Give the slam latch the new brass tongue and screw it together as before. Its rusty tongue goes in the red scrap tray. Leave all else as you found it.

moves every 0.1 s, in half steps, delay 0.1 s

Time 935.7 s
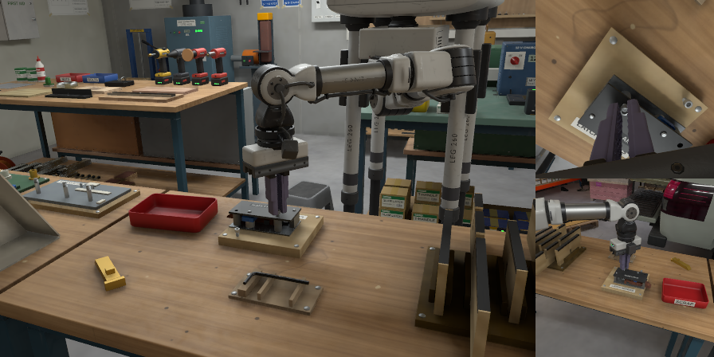C519 R502586447500600500425500434008e587526478

R500498500500374500500
R500496500500402500500
R500492500500436500500
R500494500500468500500
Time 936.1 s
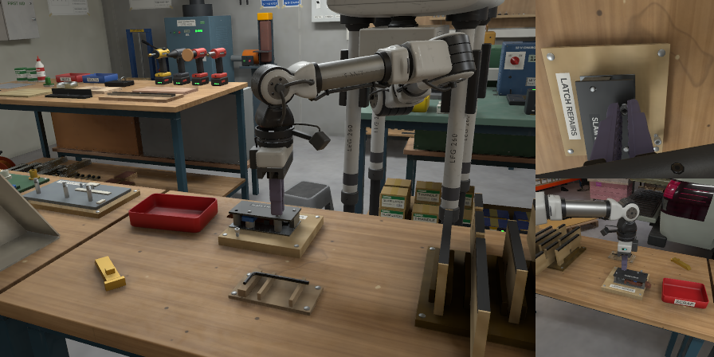C519 R502586448500600500486500401008e587522479

R500498500
hold
hold
R500482500
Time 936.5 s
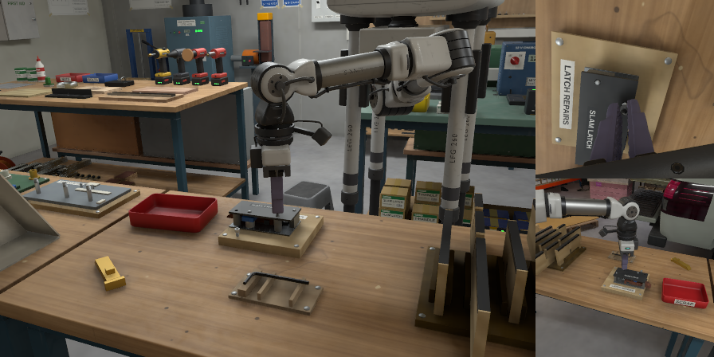C519 R502585447500600500501500400008e586521480

R498466499
R497462492500504500500
R493480483500506500500
R486510467500510500500
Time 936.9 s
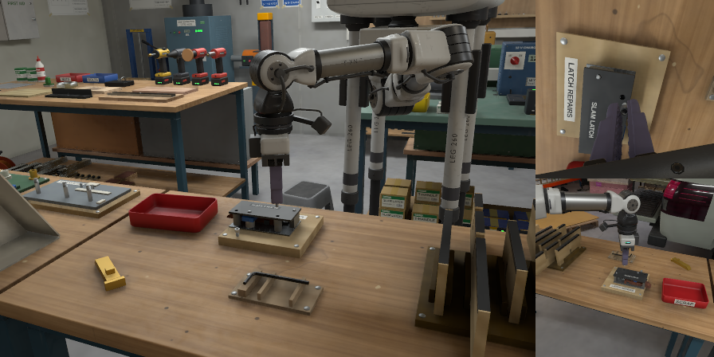C519 R502579446500600500499500400008e585519480

R480538456500514500500
R483558459500514500500
R488564471500510500500
R495550485
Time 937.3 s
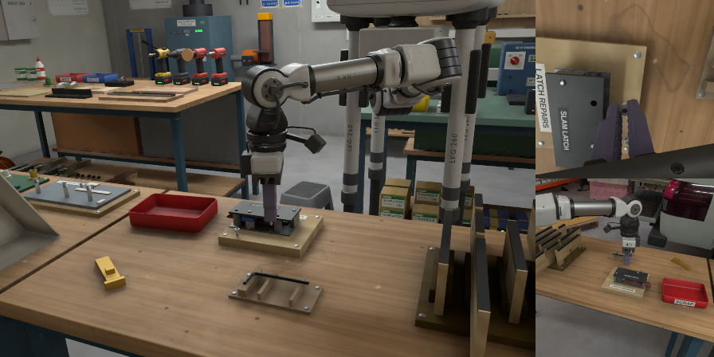C519 R499589438500600500490500400008e580526478

R498528496
R500512500
R500506500499500502512
hold
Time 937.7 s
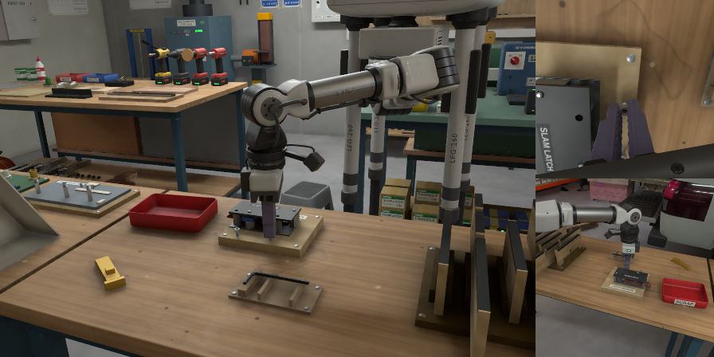C519 R498593438500600500490500401008e579528477

hold
hold
hold
hold
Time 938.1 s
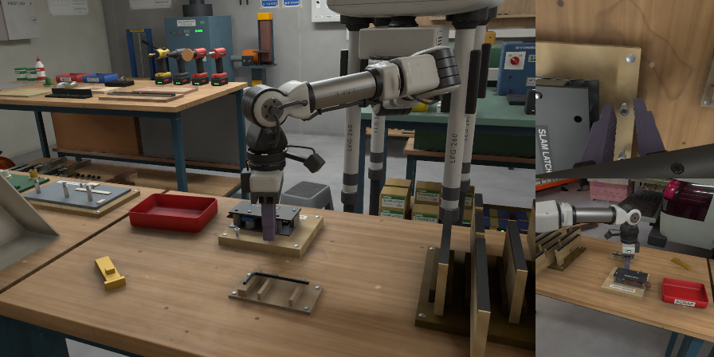C519 R498593438500600500490500401020e580528477

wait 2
R500494500
R500486500
R500472500
R500458500500502500540
